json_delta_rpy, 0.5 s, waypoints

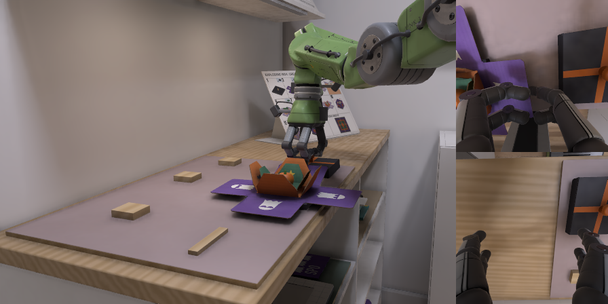R 438 -388 957, 0 0 -100, 0 100 0, 126, tips 19 -82 142, 18 81 142, -18 81 142, -18 -81 142. L 372 -113 910, 0 9 -100, -16 -98 -9, 0, tips 0 1 147, 18 -11 109, -18 -11 108, -18 11 108. Base. Camera 111 828 1124, 43 -88 -18, -90 -43 -2

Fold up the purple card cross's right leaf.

{"right": {"position": {"x": -0.2, "y": 0.4, "z": 0.3}, "index": {"index_x": 0.0, "index_y": -0.3, "index_z": -0.1}, "middle": {"middle_x": 0.0, "middle_y": 0.1, "middle_z": -0.1}, "ring": {"ring_x": 0.0, "ring_y": -0.1, "ring_z": -0.1}}, "left": {"position": {"x": 0.6, "y": 61.7, "z": 54.7}, "rotation": {"roll": -0.5, "pitch": 0.1, "yaw": 0.0}, "thumb": {"thumb_x": -0.8, "thumb_y": -1.0, "thumb_z": -0.4}, "index": {"index_x": 0.0, "index_y": 0.1, "index_z": 0.1}, "middle": {"middle_x": 0.0, "middle_y": -0.3, "middle_z": -0.4}, "ring": {"ring_x": 0.0, "ring_y": 0.3, "ring_z": -0.3}}, "base": {"forward": 0.0, "left": 0.3, "turn_left": 0.0}}
